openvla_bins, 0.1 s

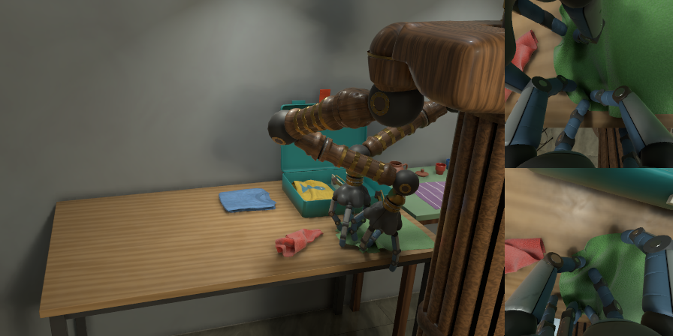R 348 220 1797, -6 93 37, 95 17 -27, 14, tips 0 -22 179, 90 0 179, 0 12 179, -116 0 176. L 391 267 1683, -31 78 54, 66 -23 71, 9, tips 0 17 177, 45 0 179, 0 -11 179, -113 0 177. Base. Camera 872, 3 -93 -37

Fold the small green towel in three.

128 128 128 128 128 128 19 128 128 128 128 128 128 128 128 128 128 128 128 128 128 128 128 128 128 0 128 127 129 128 128 128 128 128 128 128 128 128 128 128 128
